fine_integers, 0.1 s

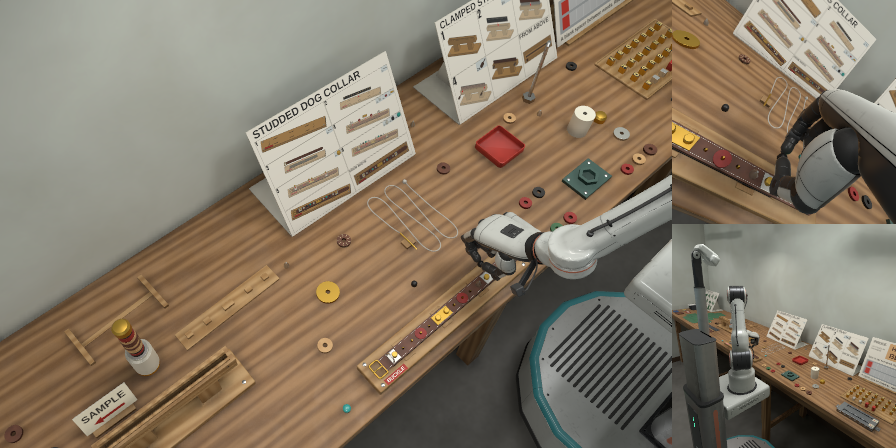R 444 405 72, 8 0 -100, 99 -6 8, 0, tips 25 52 154, 26 81 156, 9 64 89, -14 61 79, -31 59 72. Base. Camera 147 1127 1361, 40 -36 -85, -67 -74 0
44404,40494,7219,22445,21095,878,0,2454,5247,15444,2575,8137,15647,898,6407,8899,-1414,6064,7933,-3129,5903,7199,0,0,0

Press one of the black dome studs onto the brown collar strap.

42709,43759,5974,22154,21532,884,0,2471,5716,15205,2672,7624,15416,900,6410,8889,-1434,6098,7915,-3059,5912,7238,-6,-3,1
